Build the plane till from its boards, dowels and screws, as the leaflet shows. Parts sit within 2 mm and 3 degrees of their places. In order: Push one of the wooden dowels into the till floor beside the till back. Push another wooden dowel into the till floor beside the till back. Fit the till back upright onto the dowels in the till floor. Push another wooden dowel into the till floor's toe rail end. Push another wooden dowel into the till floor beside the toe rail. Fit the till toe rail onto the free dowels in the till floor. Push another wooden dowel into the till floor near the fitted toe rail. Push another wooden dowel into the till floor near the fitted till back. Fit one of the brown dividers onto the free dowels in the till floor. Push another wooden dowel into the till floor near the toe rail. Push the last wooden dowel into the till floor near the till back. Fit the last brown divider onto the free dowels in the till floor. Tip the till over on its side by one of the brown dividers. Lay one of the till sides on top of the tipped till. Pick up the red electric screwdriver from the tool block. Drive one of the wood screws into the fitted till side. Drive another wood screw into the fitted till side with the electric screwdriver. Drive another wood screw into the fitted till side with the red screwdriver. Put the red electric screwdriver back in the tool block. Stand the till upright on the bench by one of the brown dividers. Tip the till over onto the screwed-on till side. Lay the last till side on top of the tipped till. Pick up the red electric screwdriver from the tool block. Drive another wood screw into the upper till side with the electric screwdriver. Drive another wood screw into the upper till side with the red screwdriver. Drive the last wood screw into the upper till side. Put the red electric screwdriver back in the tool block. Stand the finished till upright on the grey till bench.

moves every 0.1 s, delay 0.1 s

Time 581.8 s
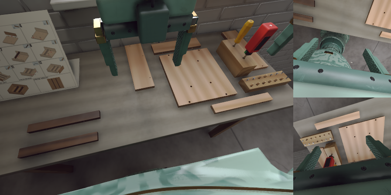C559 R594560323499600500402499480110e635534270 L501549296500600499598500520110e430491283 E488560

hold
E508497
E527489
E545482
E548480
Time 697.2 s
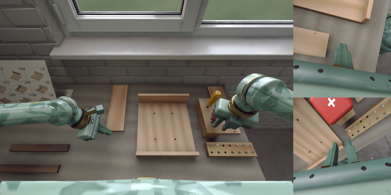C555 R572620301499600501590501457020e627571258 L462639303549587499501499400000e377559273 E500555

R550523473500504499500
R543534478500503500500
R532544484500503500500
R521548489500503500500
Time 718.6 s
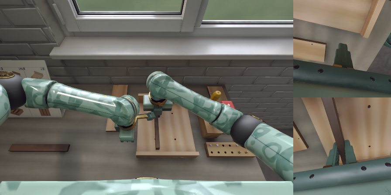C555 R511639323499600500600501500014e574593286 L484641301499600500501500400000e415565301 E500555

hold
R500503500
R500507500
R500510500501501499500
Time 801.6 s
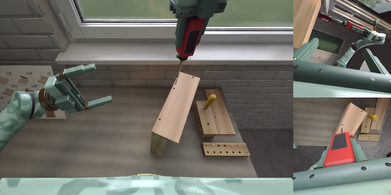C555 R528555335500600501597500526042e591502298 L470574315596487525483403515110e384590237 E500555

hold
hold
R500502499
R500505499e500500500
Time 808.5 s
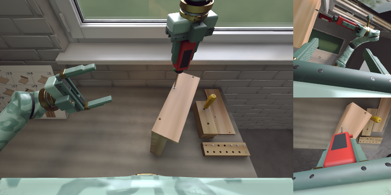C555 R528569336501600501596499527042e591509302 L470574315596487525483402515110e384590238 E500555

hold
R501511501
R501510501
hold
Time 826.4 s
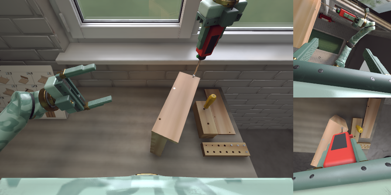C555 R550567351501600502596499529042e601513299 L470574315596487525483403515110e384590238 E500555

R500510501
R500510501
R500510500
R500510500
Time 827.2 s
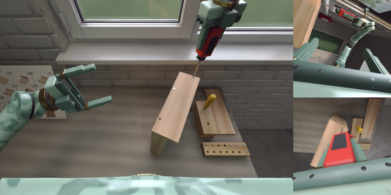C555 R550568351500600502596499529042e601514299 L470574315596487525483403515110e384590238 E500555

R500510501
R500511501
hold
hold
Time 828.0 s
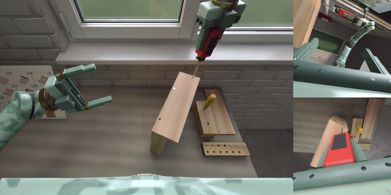C554 R550569351501600502596499529042e601514299 L470574315596487525483402515110e384590238 E500555

hold
R501511501
hold
hold
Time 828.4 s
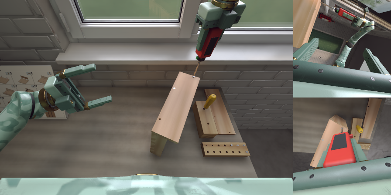C555 R550569351500600501596499529042e601514299 L470574315596487525483403515110e384590238 E500555

R500511500
hold
hold
R500511501
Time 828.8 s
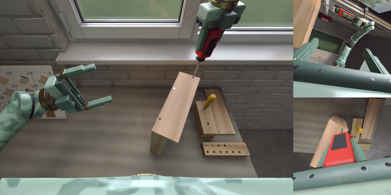C555 R550569351501600502596499529042e601514299 L470574315596487525483403515110e384590238 E500555

hold
hold
R500511500
hold
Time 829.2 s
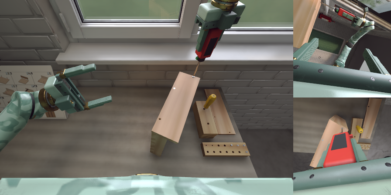C555 R550569351501600501596499529042e601514299 L470574315596487525483403515110e384590238 E500555

R501511500
R501511501
hold
R500511501
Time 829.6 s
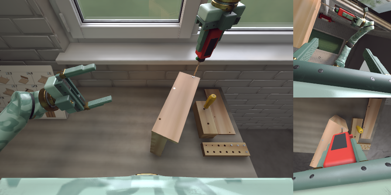C554 R550570351500600501596499529042e601515299 L470574315596487525483403515110e384590238 E500555

R500511500
hold
hold
R500511501
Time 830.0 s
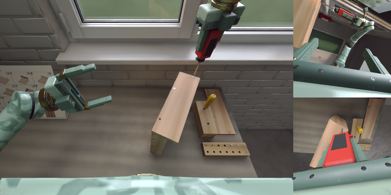C555 R550570351501600502596499529042e601515299 L470574315596487525483403515110e384590238 E500555

hold
hold
R501511500
hold
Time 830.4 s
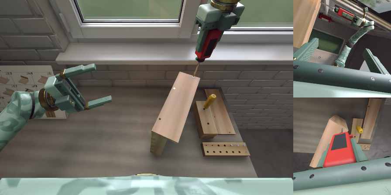C555 R550570351501600501596499529042e601515299 L470574315596487525483403515110e384590238 E500555

hold
R500511501
hold
hold
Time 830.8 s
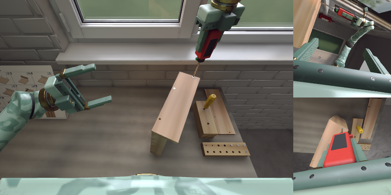C554 R550570351500600501596499529042e601515299 L470574315596487525483402515110e384590238 E500555

R500512500
hold
R501511501
R501511501
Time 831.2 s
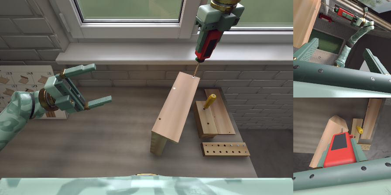C554 R550570351501600502596499529042e601515299 L470574315596487525483402515110e384590238 E500555

hold
hold
hold
hold
hold
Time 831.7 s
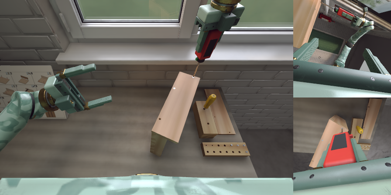C555 R550570351500600501595499530042e601515299 L470574315596487525483403515110e384590238 E500555

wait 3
R500508500
R500504500500501501500
R501496499500500501500
R503488496
R510484489500501500500
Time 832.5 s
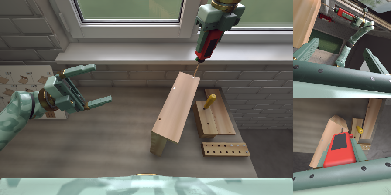C555 R550570351500600501596500530042e602515298 L470574315596487525483403515110e384590237 E500555

R518485480500502500500
R528493471500504500500
R535502465500505500500
R539512461499505500500
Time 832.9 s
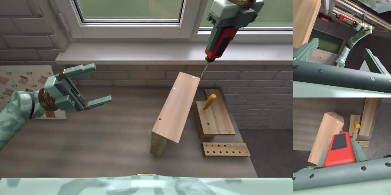C555 R557565344500600502596500527042e610513291 L470574315596487525483403515110e384590237 E500555

R540520459499506500500
R539529460499506500500
R537535461499505499500e532522458
R535541463499505499500
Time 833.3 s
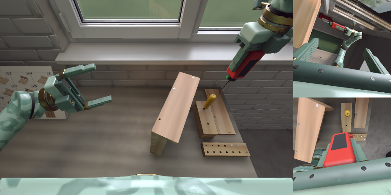C555 R574573328499600502598500519042e626520275 L470574315596487525483403515110e384590237 E500555

R532544466499505500500
R530547469499504500500
R529550470500504500500
R527551472500504500500
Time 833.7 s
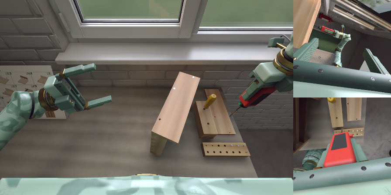C555 R588592314500600501599500512042e636531258 L470573315596487525483403515110e384590237 E500555

R524550474500504500500
R523550476500503500500
R520547479500503500500
R515535484
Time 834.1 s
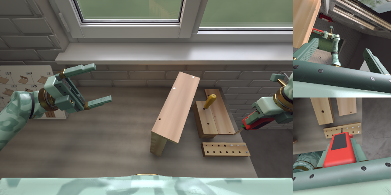C555 R600617302500600501600500506042e639539243 L470573315596487525483403515110e384590237 E500555

R510523489
R505510495500501499500
hold
R499499500500500500500
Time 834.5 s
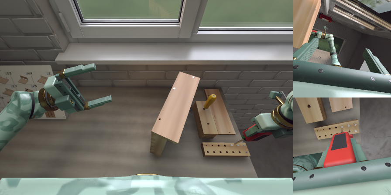C555 R604626298500600501600500505042e640540242 L470573315596487525483403515110e384590237 E500555

hold
hold
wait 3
R500499501
hold
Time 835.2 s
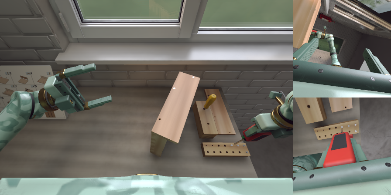C555 R604626298500600501600500505042e640540242 L470574315596487525483403515110e384590237 E500555

hold
hold
R499501499
R499503499
R500505500
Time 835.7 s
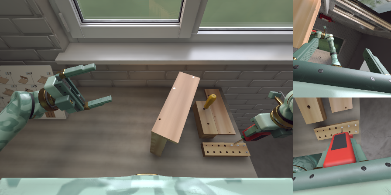C555 R604627298500600501600500505042e640540243 L470574315596487525483403515110e384590237 E500555

R500506500
R500505500
R500503500500501499500
hold
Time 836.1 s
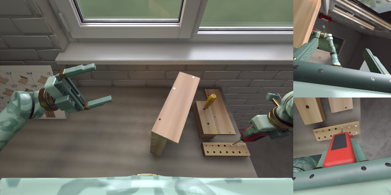C555 R604630298501600501600499505042e639540244 L470574315596487525483403515110e384590237 E500555

R500499499500500500500
hold
R500499500
hold
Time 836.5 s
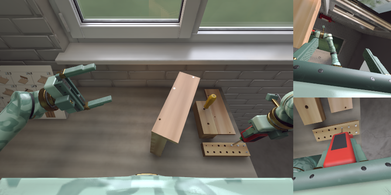C555 R604630298501600501600499504042e639540244 L470574315596487525483403515110e384590237 E500555

R499500500
R499502500
R499504500
R500505500
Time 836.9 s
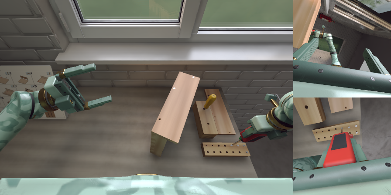C555 R604631298501600501600499504042e639540245 L470574315596487525483403515110e384590237 E500555

R500505500
hold
R500504500
hold
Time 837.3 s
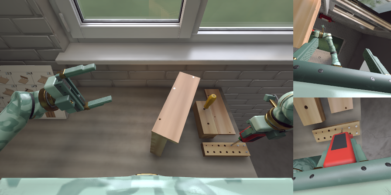C555 R604632299501600501600499504042e639540246 L470574315596487525483403515110e384590237 E500555

hold
R500502500
R501500500
R501495499
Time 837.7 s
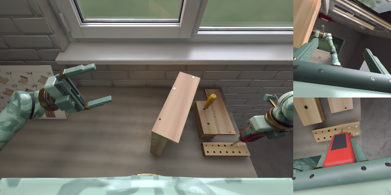C555 R603632299501600501600499504042e639540246 L470574315596487525483403515110e384590237 E500555

R500490499
R499486500
R500485500
R500484500
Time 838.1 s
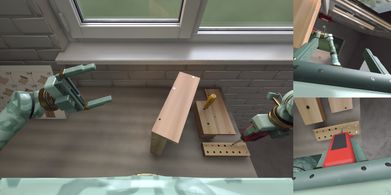C555 R604628298501600501600499504042e639540244 L470573315596487525483403515110e384590237 E500555

R500484500
R500485500
R500488500
hold
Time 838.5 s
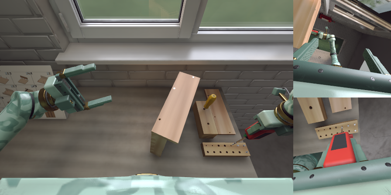C555 R604622298501600501600499504042e640539241 L470574315596487525483403515110e384590237 E500555

R500497500
hold
hold
R499499499 B498502500
B493506500
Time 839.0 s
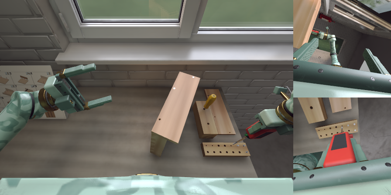C555 R604621298501600501600499504042e640539240 L470574315596487525483403515110e384590237 E500555

B485513500
B477519500
B471525500
B468528500
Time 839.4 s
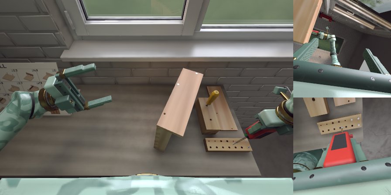C555 R603621298501600501600499504042e641539242 L470574314596487525483403515110e385590238 E500555

B466530500
B466529500
B469526500
B473523500
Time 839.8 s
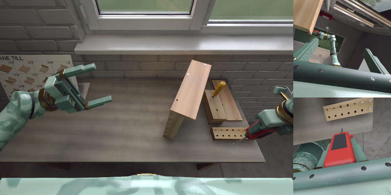C555 R604621298501600501600499504042e641539242 L470574315596487525483403515110e385590239 E500555

B480518500
B487511500
hold
hold
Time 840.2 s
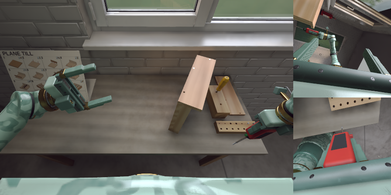C555 R604621298501600501600499504042e641539241 L470574315596487525483403515110e385590238 E500555

hold
hold
hold
hold
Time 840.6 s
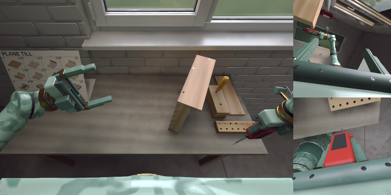C555 R604621298501600501600499504042e640539240 L470574315596487525483403515110e384590237 E500555

hold
R500497500
R498488500
R495475501
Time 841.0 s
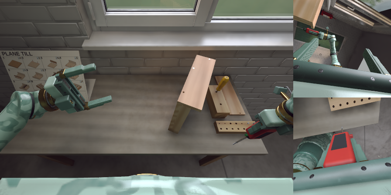C555 R603620298501600501600499504042e640539240 L470574315596487525483403515110e384590237 E500555

R492459503
R488446505
R484440507
R480438508
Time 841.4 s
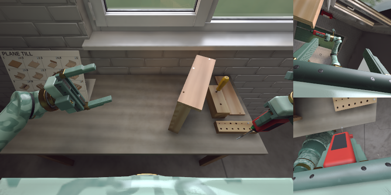C555 R600602300501600501600499504042e640538239 L470574315596487525483403515110e384590237 E500555

R475440511
R471443514
R465447517e489475543
R460451519e484468547
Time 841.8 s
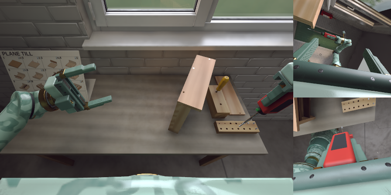C555 R588577305500600501600500504042e639533249 L470574315596487525483403515110e384590237 E500555

R456457522
R452463524
R450470526
R450478526
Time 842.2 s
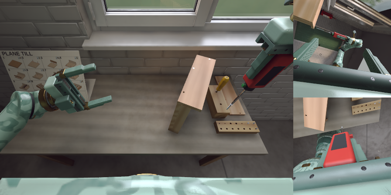C555 R569560314501600500600499504042e630520269 L470574315596487525483403515110e384590237 E500555

R452485524
R454490524
R456495523
R459498521
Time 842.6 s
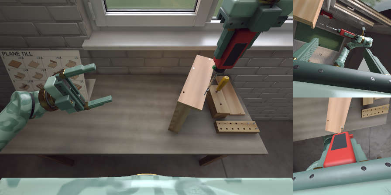C555 R549555324501600500600499504042e614511287 L470574315596487525483403515110e384590237 E500555

R468500517
R478500512
R489500506
hold
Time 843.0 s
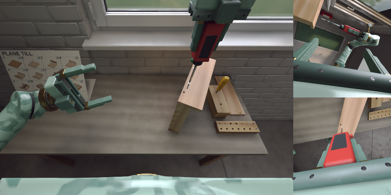C555 R537555330501600500600499504042e602509296 L470574315596487525483403515110e384590237 E500555

hold
hold
hold
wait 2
R501499499
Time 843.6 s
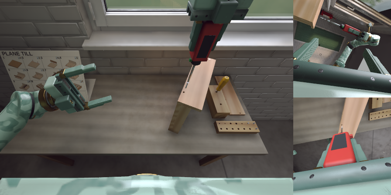C555 R537555330500600501600500504042e601509296 L470574315596487525483403515110e384590237 E500555

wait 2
R500498499
hold
R500500499
R500503500
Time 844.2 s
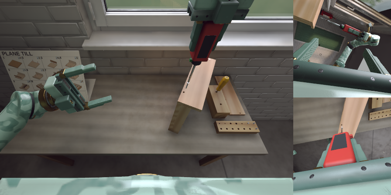C555 R537555330500600501600500504042e601509296 L470574315596487525483403515110e384590237 E500555

R499506500
R499509500
R499509500
R499507500
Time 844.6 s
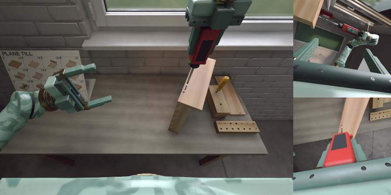C555 R537559331500600501600500504042e601511297 L470574315596487525483403515110e384590237 E500555

R500504500
R500501500
hold
hold
R500500499
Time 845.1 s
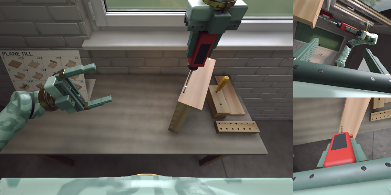C555 R536561331500600501600500504042e601513297 L470574315596487525483403515110e384590237 E500555

R500502499
R500505499
R500506499
R500507500
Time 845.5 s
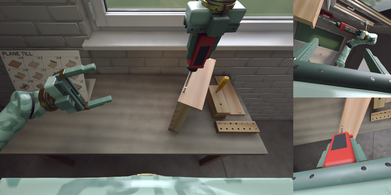C555 R536563331500600501600500504042e602514298 L470574315596487525483403515110e384590237 E500555

R500507500
R500506499
R500504499
hold
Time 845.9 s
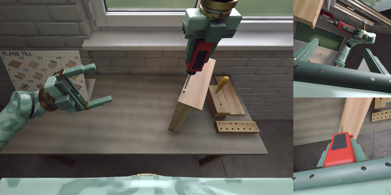C555 R536566331500600501600500504042e602516298 L470574315596487525483403515110e384590237 E500555

hold
hold
hold
R500504500
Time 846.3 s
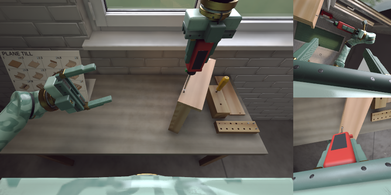C555 R536566331500600501600500504042e602516298 L470574315596487525483403515110e384590237 E500555

R500506500
R500508500
R500509500
hold
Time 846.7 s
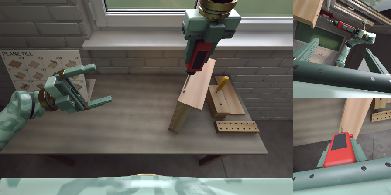C555 R536566331500600502600500504042e602516299 L470574315596487525483403515110e384590238 E500555

R501509500
R501510500
hold
R500509500
